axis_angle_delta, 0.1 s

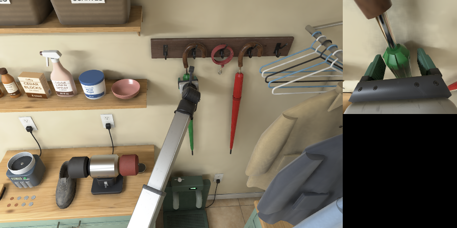R 1067 -487 561, 98 -3 -22, 0 -99 11, 74. Camera 31 -322 1303, 72 -6 -69, -6 -100 2

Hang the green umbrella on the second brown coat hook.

position: -1.6 0.1 0.3; rotation: -1.00 -0.06 -0.05 0.1
